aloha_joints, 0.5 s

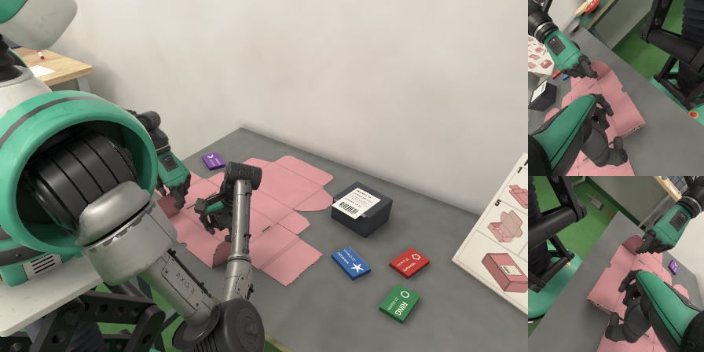R joints 14 33 -34 117 53 -86 -44, 329 -89 843, 0 -18 -98, 1 98 -18, 24, tips 14 21 105, 16 78 108, 6 43 74, -10 40 66, -21 39 60. L joints 38 56 -61 117 74 -64 -41, 333 123 843, 0 16 -99, 1 99 16, 25, tips 15 -21 105, 16 -78 107, 6 -44 74, -10 -40 66, -22 -39 59. Torso joints 315. Base. Camera -118 -643 1510, 61 56 -56, 68 -73 0
[0.664, 0.970, -1.066, 2.042, 1.289, -1.116, -0.710, 0.26, 0.015, -0.021, 0.105, 0.016, -0.078, 0.107, 0.006, -0.044, 0.074, -0.010, -0.040, 0.066, -0.022, -0.039, 0.059, 0.249, 0.571, -0.585, 2.046, 0.933, -1.502, -0.775, 0.25, 0.014, 0.021, 0.105, 0.016, 0.078, 0.108, 0.006, 0.043, 0.074, -0.010, 0.040, 0.066, -0.021, 0.039, 0.060, 0.315, 0.000, 0.000, 0.000]

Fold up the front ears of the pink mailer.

[0.523, 0.954, -1.000, 1.949, 1.561, -0.876, -0.999, 0.28, 0.014, -0.017, 0.105, 0.016, -0.078, 0.107, 0.006, -0.043, 0.074, -0.010, -0.040, 0.065, -0.021, -0.039, 0.059, 0.129, 0.526, -0.497, 1.961, 1.142, -1.278, -0.984, 0.29, 0.015, 0.017, 0.105, 0.015, 0.078, 0.108, 0.006, 0.043, 0.074, -0.010, 0.040, 0.065, -0.021, 0.039, 0.059, 0.314, 0.000, 0.000, 0.000]
